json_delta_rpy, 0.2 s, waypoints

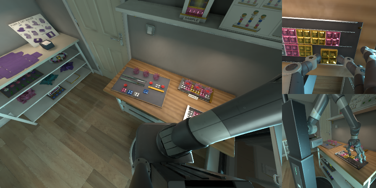R 188 -431 72, 0 1 -100, -46 -89 -1, 42, tips 0 -34 175, 30 96 176, 0 31 178, -30 95 176. Camera 8 157 824, 53 0 -85, 1 -100 0

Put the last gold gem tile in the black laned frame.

{"arm": {"position": {"x": -9.9, "y": -12.5, "z": -10.8}, "rotation": {"roll": -0.3, "pitch": 0.1, "yaw": 0.0}, "grip": 0.18, "thumb": {"thumb_x": 0.0, "thumb_y": 10.9, "thumb_z": -2.8}, "index": {"index_x": 0.0, "index_y": 0.5, "index_z": -0.1}, "middle": {"middle_x": 0.0, "middle_y": -16.7, "middle_z": -5.2}, "ring": {"ring_x": 0.0, "ring_y": -0.4, "ring_z": 0.2}}}
